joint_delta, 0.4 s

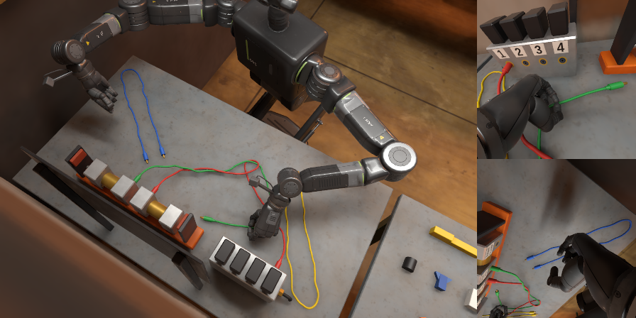R joints 100 39 -74 62 -72 101 -66, 588 -201 983, -11 87 -47, -2 -48 -88, 15, tips 18 26 106, 17 68 108, 6 43 74, -10 40 66, -21 39 60. L joints 105 81 -107 120 -134 55 -78, 509 363 851, 27 -33 -90, -78 -63 -1, 0, tips 18 -37 107, 19 -52 109, 7 -44 63, -10 -41 57, -22 -41 51. Torso joints 198. Base. Camera 748 528 1943, -32 -30 -90, -72 69 2

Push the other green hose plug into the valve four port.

R500500500500500500500501t500500500i500500500m500500500r500500500l500500500 L497512503484510485477500t501487492i503513490m500499499r499498499l500500500 B500500500
